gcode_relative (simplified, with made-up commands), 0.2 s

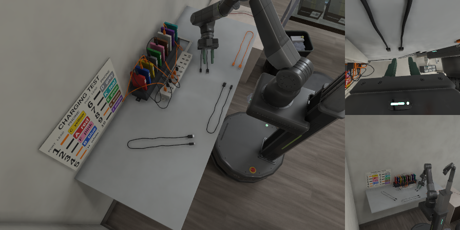R 466 -44 48, -43 75 -50, -87 -49 0, 32. Base. Camera 289 785 991, 20 -41 -89, -90 -44 0

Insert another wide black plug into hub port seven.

G91 G1 X-1.4 Y3.8 Z-5.0 A0.0 B0.0 C-1.4 S24.7
